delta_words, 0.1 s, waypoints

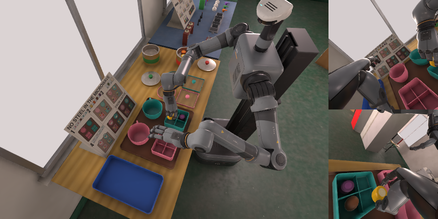R 31 912 574, -14 99 -4, 26 -1 -97, 22, tips 17 20 123, 26 72 125, 6 45 63, -14 43 56. L 8 787 353, -24 96 11, 88 27 -40, 96, tips 17 37 107, 32 -130 106, 6 -131 108, -21 -131 103. Base. Camera 1026, -1 83 56, 100 1 0

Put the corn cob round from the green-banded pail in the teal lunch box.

R down 2 tipaway 0 close 15t502512498i499488497m500500501r500499500 L right 0 tipaway 0t500499501i501499500m500501501r500501500 B500500500
